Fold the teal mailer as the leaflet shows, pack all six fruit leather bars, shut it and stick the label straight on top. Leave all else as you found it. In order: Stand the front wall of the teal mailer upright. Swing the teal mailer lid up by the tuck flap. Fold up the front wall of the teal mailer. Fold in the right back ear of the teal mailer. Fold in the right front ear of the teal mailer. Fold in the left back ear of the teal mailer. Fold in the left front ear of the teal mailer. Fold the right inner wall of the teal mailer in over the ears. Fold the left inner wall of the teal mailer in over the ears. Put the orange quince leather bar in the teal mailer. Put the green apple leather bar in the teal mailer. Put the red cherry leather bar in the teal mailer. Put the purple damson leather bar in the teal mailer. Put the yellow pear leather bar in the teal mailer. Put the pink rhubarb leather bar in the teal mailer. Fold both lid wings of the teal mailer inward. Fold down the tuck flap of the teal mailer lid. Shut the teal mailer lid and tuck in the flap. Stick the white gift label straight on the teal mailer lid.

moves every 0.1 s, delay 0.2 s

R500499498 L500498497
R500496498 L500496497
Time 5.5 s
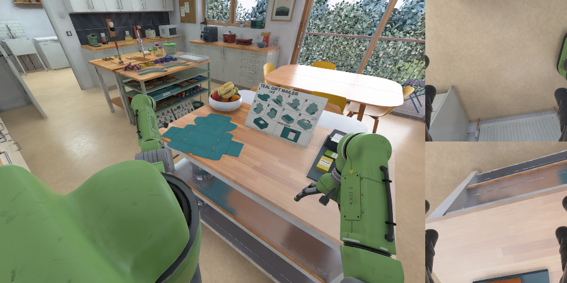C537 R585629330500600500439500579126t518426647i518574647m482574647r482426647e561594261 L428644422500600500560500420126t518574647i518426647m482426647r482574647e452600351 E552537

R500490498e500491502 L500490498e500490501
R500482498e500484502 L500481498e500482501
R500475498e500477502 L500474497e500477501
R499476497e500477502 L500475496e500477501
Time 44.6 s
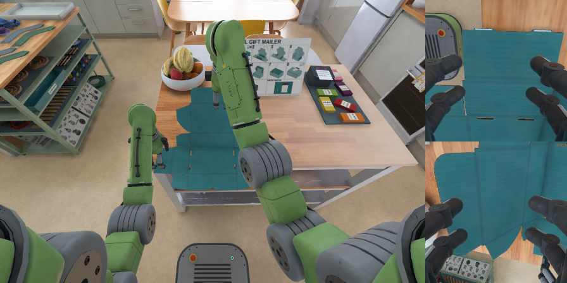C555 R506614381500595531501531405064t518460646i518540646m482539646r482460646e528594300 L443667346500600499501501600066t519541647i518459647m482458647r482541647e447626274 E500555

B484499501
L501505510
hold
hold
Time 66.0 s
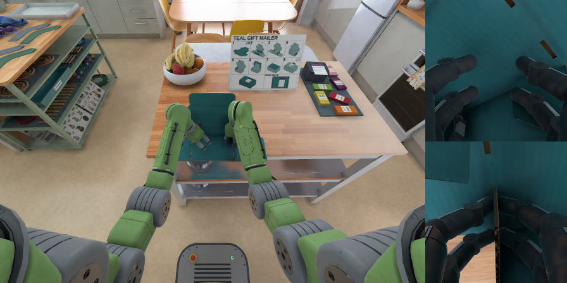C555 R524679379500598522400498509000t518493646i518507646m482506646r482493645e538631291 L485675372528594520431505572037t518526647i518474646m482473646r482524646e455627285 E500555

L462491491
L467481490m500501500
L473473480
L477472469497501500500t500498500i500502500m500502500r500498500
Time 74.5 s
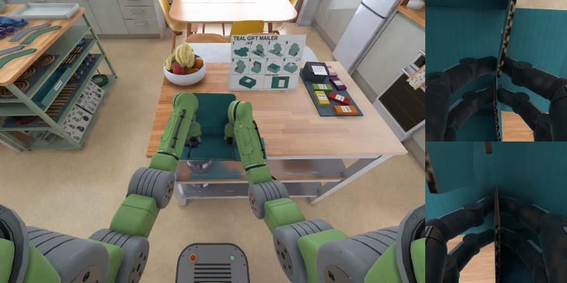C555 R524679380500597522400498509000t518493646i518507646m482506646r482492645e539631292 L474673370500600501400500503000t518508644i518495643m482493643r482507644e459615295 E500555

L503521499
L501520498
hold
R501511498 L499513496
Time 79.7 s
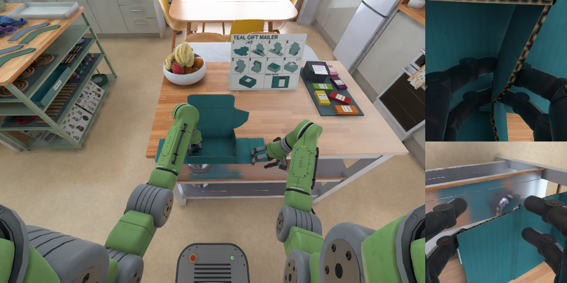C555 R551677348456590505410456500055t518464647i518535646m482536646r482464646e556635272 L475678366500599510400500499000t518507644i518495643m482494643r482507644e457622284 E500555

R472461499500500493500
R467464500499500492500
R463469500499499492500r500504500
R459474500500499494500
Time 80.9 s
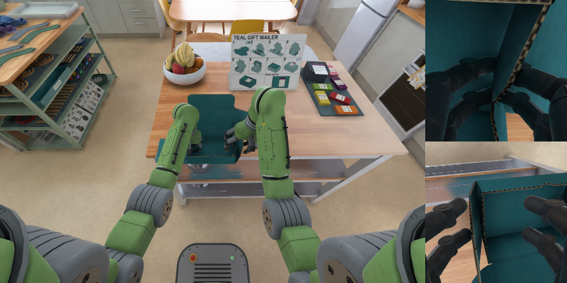C555 R523648348477597505403477501055t518464647i518535646m482536646r482465647e546622276 L475678366500599510400500500000t518507644i518495643m482494643r482507643e458622284 E500555

R559512512503501505500r500499500
R558506517504501500500r500498500
R557504519504501498500 Lt500478487i500531478m500535474r500464472
R552507518504501497500
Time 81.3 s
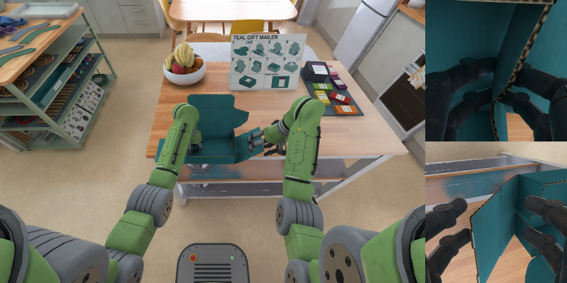C555 R546655350463593507407463500055t518464647i518535646m482536646r482467647e555626277 L475678366500599510400500499000t518507644i518495643m482494643r482507643e457622284 E500555

R543514514504501496500
R524528508503501496500
R505538502
R489529499501500500500
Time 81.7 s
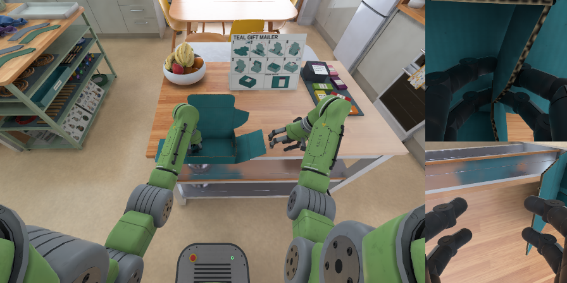C555 R569659358464593512407464499055t518464647i518535646m482536646r482465647e564625283 L475678366500599510400500499000t517507644i518495643m482494643r482507643e457622284 E500555

R479510499501500503500
R473493500500500506500
R471482500500500508500
R469475499500500507500 L499502498500500500500
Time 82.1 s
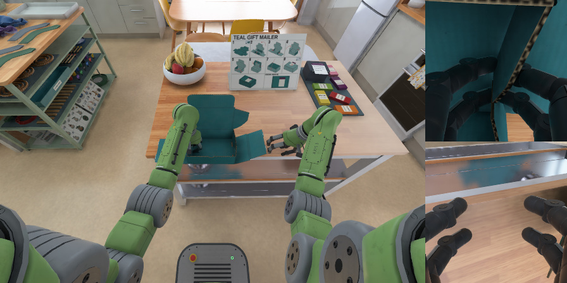C555 R571671359465593514406465498055t518464647i518535646m482536646r482465647e562630281 L475678366500599510400500499000t517507644i518495643m482494643r482507643e457622284 E500555

R467474499500499505500
R464476500
R461481499500500501500
R460488499
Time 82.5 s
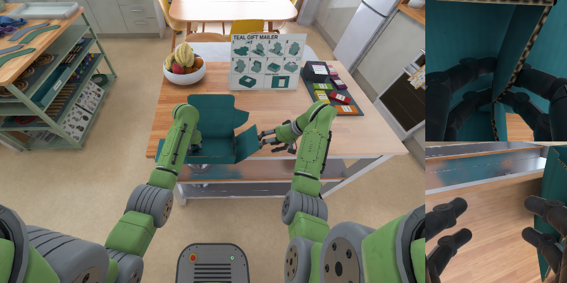C555 R558663359456589514410456498055t518464647i518535646m482536646r482465647e560630281 L475678366500599510400500499000t517507644i518495643m482494643r482507643e457622284 E500555

R461495500
R464503499
R467508499
R471512499
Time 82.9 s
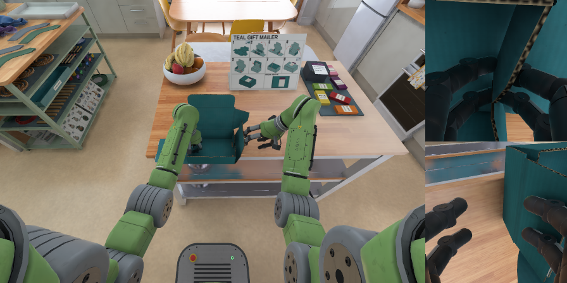C555 R542656360455588514411455498055t518464647i518535647m482536646r482465647e554630281 L475678366500599510400500499000t517507644i518495643m482494643r482507643e457622284 E500555

R474513500t500502500i500498500m500498500r500502500
R475515500500500498500t500506499i500495500m500492499r500508499
R476515500500500496500t500513498i500486498m500482497r500519496
R483514501501501493500t500523494i500473492m500468491r500532490 Lt501479488i500531479m500535473r500463472
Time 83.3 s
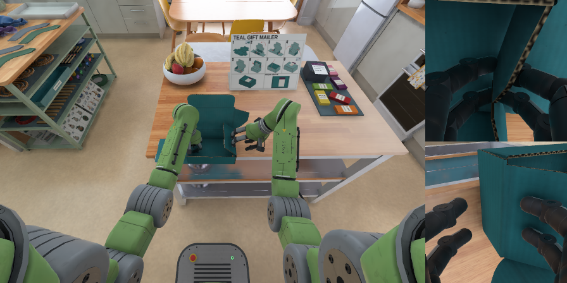C555 R528661360455588513411455498050t518465647i518531645m482535646r482465647e550633280 L475678366500599510400500499000t517507644i518495643m482494643r482507643e457622284 E500555

R491514502501501490500t500524492i500469488m500467488r500533487
R497513502500501488500t500495502i500508503m500509503r500491503
R498515502500501486500t500490504i500513505m500516506r500488505
R498519502500501484500t500488506i500518507m500519507r500484507
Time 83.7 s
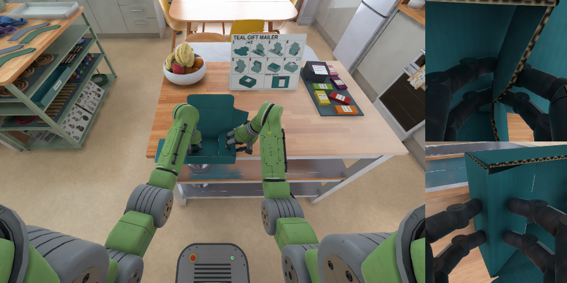C555 R521666361462591514408462498022t518480644i518518643m482513642r482482643e546634280 L475678366500599510400500499000t517508644i518495643m482494643r482507643e458622284 E500555

R500516503500501482500t500499502i500500502m500501502r500499502
R502513502500501482500t500507499i500488498m500489498r500510498
R503511502500501483500t500508498i500485497m500486497r500512497
R503507501t500507498i500487497m500488497r500511497
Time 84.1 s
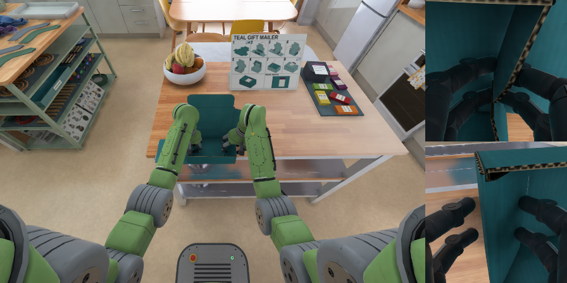C555 R521673362486598514401485500041t518473648i518530648m482527647r482472648e542634281 L475678366500599510400500499000t518508644i518495643m482494643r482507643e458622284 E500555

R503504500t500506498i500490497m500490497r500508498 L500502499
R504503500499500501500t500505498i500489497m500490497r500509497
R505503500499500503500t500505498i500488496m500488496r500510497
R504502500499500504500t500505498i500487496m500488496r500511496
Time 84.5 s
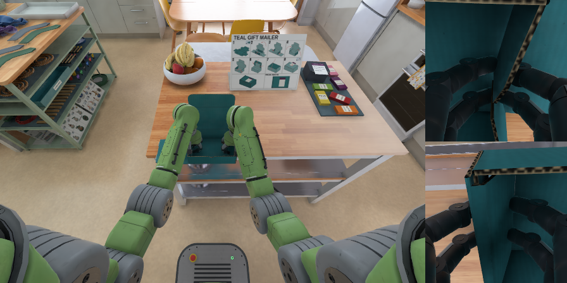C555 R522675363500599514400500501023t518481646i518520646m482518645r482482645e539633282 L476678366500599510400500499000t518507644i518495643m482494643r482507643e458622285 E500555

R504502500499500504500t500506498i500486495m500486495r500511496
R504502500499500504500t500507498i500484495m500485495r500512496
R505502500499500504500i500483494m500483494r500513495
R505502500498500504500t500508497i500482493m500482493r500514495
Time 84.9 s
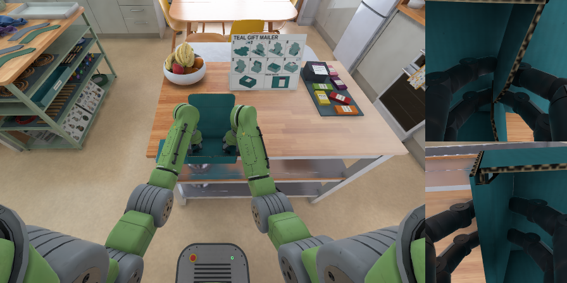C555 R523676363496599513400496501021t518482645i518519645m482518645r482483645e540633282 L475678366500599510400500499000t518507644i518495643m482494643r482507643e458622285 E500555

R505501500498500504500t500508497i500480493m500480493r500515495
R504501500499500504500t500509497i500479492m500479492r500515495
R504500499500500505500t500509496i500478491m500477491r500516494
R504500499500500506500t500510496i500478490m500477490r500517493
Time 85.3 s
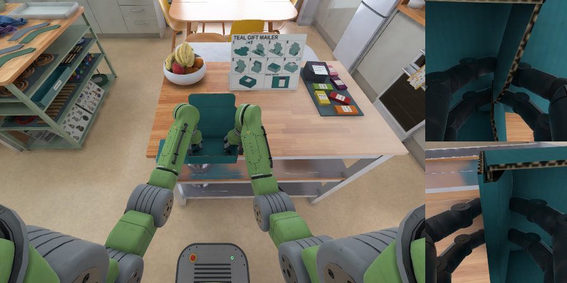C555 R523676363490599511401490500020t518483645i518519646m482518645r482484644e542633283 L476678366500599510400500499000t518507644i518495643m482494643r482507643e458622285 E500555

R503499499499499506500t500510496r500517493
Rt500511496i500483492m500481491r500518492
R500497500t500511496m500480491r500519492
Rt500512495i500482491m500479490r500520491e501480496
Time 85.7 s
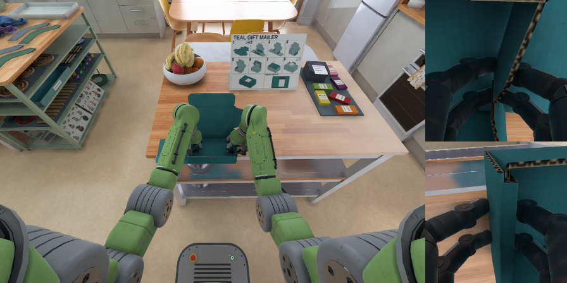C555 R524676363482598510402482500005t518488643i518509643m482509643r482489643e543634282 L475678366500599510400500499000t518507644i518495643m482494643r482507643e458622284 E500555

Rt500512495i500480491m500477489r500521491e500481496
Rt500513494i500479489m500476487r500522489
Rt500514493i500478488m500475486r500523488
R499501499500500499500t500515493i500477487m500474485r500524487
R499504499500501495500t500516492i500476486m500473484r500525486 Lm500536473r500463471
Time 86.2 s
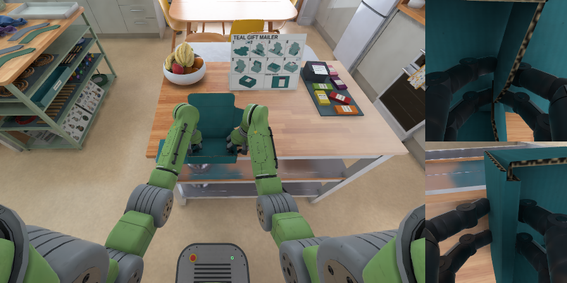C555 R524676363481598510402481500004t518489644i518509644m482509644r482490643e543633282 L475678366500599510400500499000t518507644i518495643m482494643r482507643e458622284 E500555

R498506499500501493500r500526486
R498509499500500492500t500514493i500478488m500474485r500524488
R498512499499500491500i500480489m500476487r500523489
R498515499499500491500t500513494i500481490m500477487r500522489
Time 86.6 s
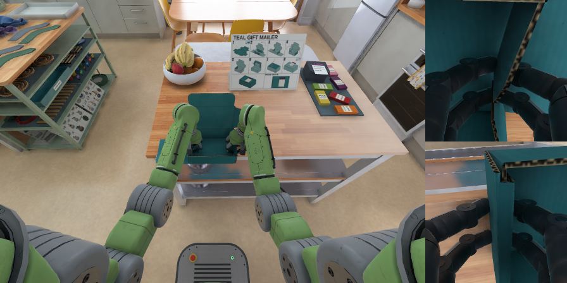C555 R524676363486598511401486501004t518489644i518508644m482509644r482490643e542633283 L475678366500599511400500499000t518507644i518495643m482494643r482507643e457622284 E500555

R499516499499500493500i500480489m500478488
Ri500481490m500479489r500522489
hold
Rt500513494i500482491r500522490
